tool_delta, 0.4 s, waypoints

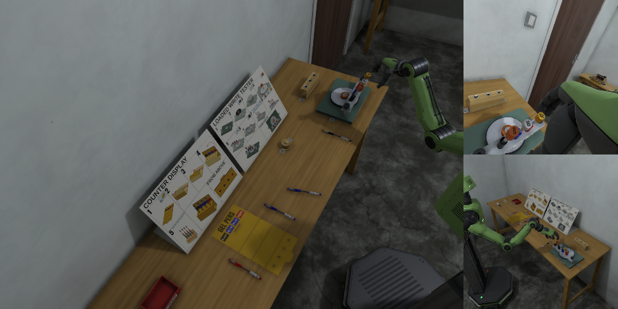R 522 1040 1134, -28 94 19, 2 -19 98, 70, tips 15 4 125, 24 89 126, 7 89 125, -10 40 66. Base. Camera 1294, -9 80 59, 99 11 0

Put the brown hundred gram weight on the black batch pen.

done
